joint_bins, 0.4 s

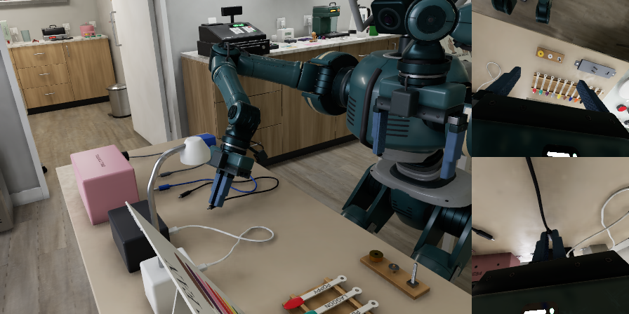R joints 110 41 -116 116 -111 60 -107, 498 -132 41, 49 10 -87, -19 98 0, 9. L joints 148 56 -117 116 -53 98 -125, 340 241 232, 0 0 -100, 0 100 0, 110. Torso joints 257. Base. Camera 859 565 484, -48 -79 -39, -84 54 -6

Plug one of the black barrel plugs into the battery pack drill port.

120 106 133 73 140 134 129 0 128 128 128 128 128 128 128 255 128 128 128 128
